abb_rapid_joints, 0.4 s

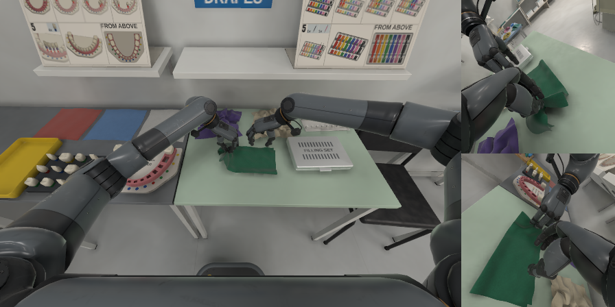R joints 72 61 -82 95 113 -42 -41, 590 -121 898, -1 0 -100, 24 97 0, 44, tips 16 17 123, 26 77 124, 6 77 125, -13 40 66. L joints 49 29 -46 80 83 -73 -52, 581 13 866, -1 0 -100, 10 100 0, 0, tips 18 -42 122, 24 -57 124, 6 -54 123, -14 -42 56. Torso joints 673. Base. Head 0 52. Camera 125 0 1421, 61 0 -79, 0 -100 0
T_ROB_R: MoveAbsJ [71.7,60.9,-82.1,95.0,112.5,-42.2,-41.4], vmax, fine, tool0;
T_ROB_R: g_MoveTo 43.8;
T_ROB_R: Set_thumb [16.4,16.6,123.3];
T_ROB_R: Set_index [26.3,76.8,124.3];
T_ROB_R: Set_middle [5.6,77.0,124.6];
T_ROB_R: Set_ring [-13.1,40.3,66.3];
T_ROB_L: MoveAbsJ [49.0,29.2,-45.7,80.3,83.4,-72.8,-51.9], vmax, fine, tool0;
T_ROB_L: g_MoveTo 0.0;
T_ROB_L: Set_thumb [17.8,-41.6,121.7];
T_ROB_L: Set_index [24.3,-56.5,124.4];
T_ROB_L: Set_middle [5.6,-54.0,122.9];
T_ROB_L: Set_ring [-13.5,-42.5,56.2];
Set_torso [673.4];
Set_base [0.0,0.0,0.0];
Set_head [0.1,52.1];

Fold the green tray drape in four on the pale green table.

T_ROB_R: g_MoveTo 44.1;
T_ROB_R: Set_thumb [16.5,16.4,123.3];
T_ROB_R: Set_index [26.2,76.9,124.3];
T_ROB_R: Set_middle [5.6,77.1,124.5];
T_ROB_R: Set_ring [-13.3,40.3,66.4];
T_ROB_L: MoveAbsJ [42.7,31.9,-46.7,89.4,78.6,-68.5,-44.7], vmax, fine, tool0;
T_ROB_L: Set_thumb [18.8,-51.5,117.7];
T_ROB_L: Set_index [23.4,-48.5,121.4];
T_ROB_L: Set_middle [5.6,-50.7,121.4];
T_ROB_L: Set_ring [-13.3,-41.7,56.9];
